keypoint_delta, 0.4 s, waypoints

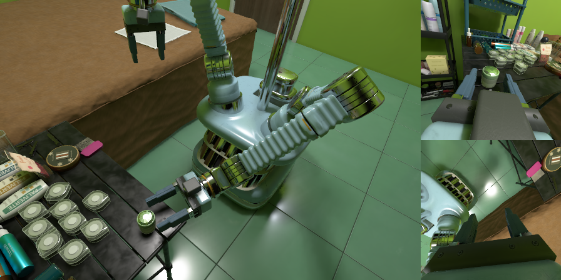R -145 331 639, 0 100 0, -93 0 -37, 62. L -83 539 280, -86 14 -50, -50 0 86, 61. Camera 577, 6 71 70, 100 -8 0

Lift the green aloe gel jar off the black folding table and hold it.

R500500500 L482524489499497499499497499
